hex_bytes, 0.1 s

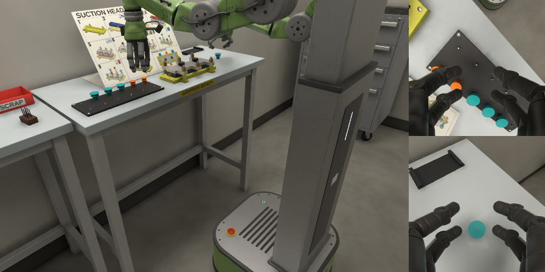R 60 322 1430, -15 69 71, 98 0 20, 43, tips 19 -30 147, 18 30 147, -18 29 147, -18 -30 147. L -229 293 988, 0 100 0, 0 0 -100, 40, tips 18 28 147, 18 -27 146, -18 -28 147, -18 28 147. Base. Camera 1258, -1 51 86, 100 2 0

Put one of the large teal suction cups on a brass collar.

7EC7FD7F27FC6E1809A90800800800800800800800800800800800800800800800800800800AF0800800800800800800800800800800800800800800800
